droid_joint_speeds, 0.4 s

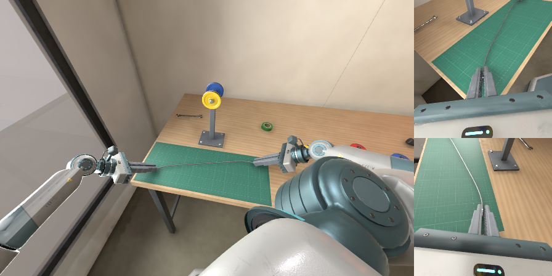R joints 103 133 -130 124 -81 30 -46, 301 -543 20, 69 26 -67, 36 -93 0, 7. L joints 59 14 -74 80 -84 54 -50, 596 -171 20, -12 -77 -63, -99 15 1, 7. Torso joints 686. Camera 114 -58 614, 54 -49 -69, -67 -74 0

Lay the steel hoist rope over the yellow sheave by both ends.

[-0.31, 0.10, 0.62, 0.36, -0.17, 0.13, 0.42, 1.00, 0.26, 0.00, 0.04, 0.21, -0.08, 0.05, 0.23, 1.00, 0.000]
